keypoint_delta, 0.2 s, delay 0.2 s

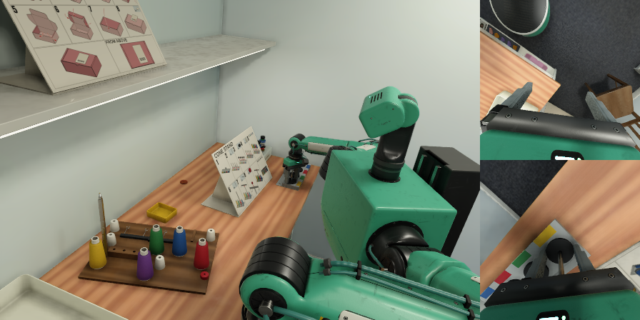R 335 845 1570, 0 100 -1, -83 -1 -56, 55. L 65 496 296, 0 100 0, 6 0 -100, 110. Base. Camera 881, 4 43 90, 100 -8 0

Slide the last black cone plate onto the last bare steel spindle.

R499500500510499507492499494 L500500500 B500500500
